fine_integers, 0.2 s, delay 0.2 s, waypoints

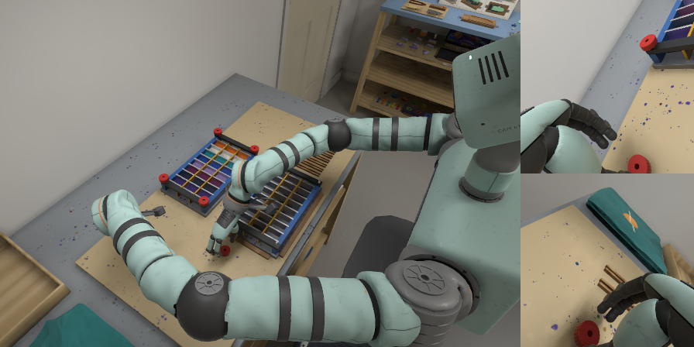R 469 201 50, 0 -1 -100, 17 99 -1, 36, tips 13 15 105, 20 64 106, 5 64 105. L 690 305 83, 0 0 -100, -92 38 0, 36, tips 13 -15 105, 20 -63 106, 5 -64 105. Base. Camera 196 530 784, 34 -59 -73, -84 -54 5
46905,20081,4990,-2605,-31274,105,3637,1293,1468,10498,2008,6363,10554,549,6366,10525,68960,30486,8278,17411,-26107,-20,3561,1292,-1547,10457,1956,-6347,10550,506,-6388,10518,0,0,0

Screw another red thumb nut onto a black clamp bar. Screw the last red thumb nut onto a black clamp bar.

46869,20162,5036,-2604,-31271,103,3613,1168,1610,10402,2005,6368,10551,552,6371,10521,69525,31086,5078,18020,-25776,-30,3567,1294,-1620,10455,2053,-6178,10552,504,-6394,10514,-5,-11,-1
